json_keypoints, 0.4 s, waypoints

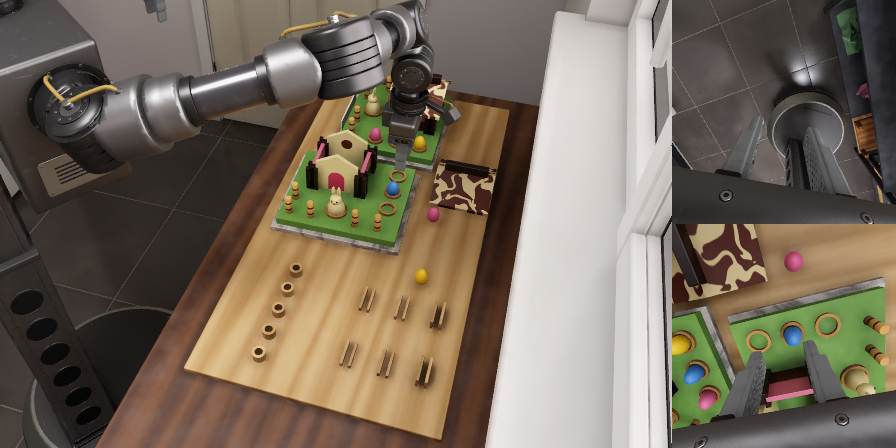R 594 -370 134, -1 1 -100, -80 -60 0, 38. L 409 290 210, 0 0 -100, 7 -100 0, 40. Camera -116 -1094 1006, 41 55 -73, 80 -60 0
{"right": {"points": [594.9, -370.8, 254.3, 617.5, -352.8, 134.2, 571.1, -387.3, 134.3]}, "left": {"points": [409.3, 290.3, 330.2, 411.2, 260.3, 210.2, 407.3, 320.1, 210.2]}}

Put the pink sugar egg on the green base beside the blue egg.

{"right": {"points": [616.2, -451.8, 184.2, 639.7, -434.6, 64.2, 593.0, -468.8, 64.2]}, "left": {"points": [409.6, 289.7, 329.9, 411.3, 259.8, 209.9, 407.4, 319.6, 209.9]}}
